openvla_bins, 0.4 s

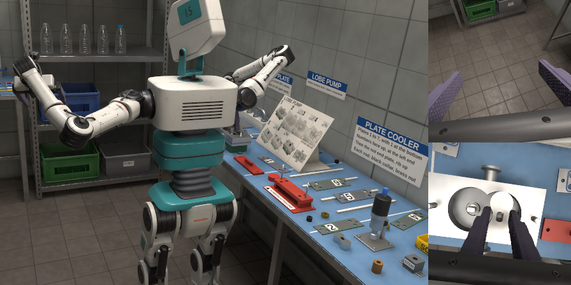R 110 -83 2215, 13 88 45, 43 36 -83, 31. L -651 -159 1644, -12 34 93, 98 -8 15, 128. Base. Camera 833, 9 -93 -36

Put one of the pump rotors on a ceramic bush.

129 135 131 128 128 128 30 128 128 128 128 128 128 255 128 128 128
